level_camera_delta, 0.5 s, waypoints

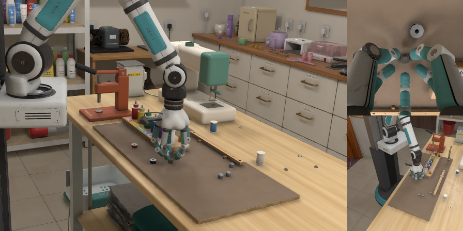R 21 563 1370, 0 100 0, 43 0 90, 36, tips 0 -26 146, 25 -8 147, 15 21 147, -16 21 147, -25 -8 147. Camera 1410, 2 31 95, 100 -5 0

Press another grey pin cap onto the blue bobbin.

R500516500500499500487t500506500i494502500m496494500r504495499l507503500
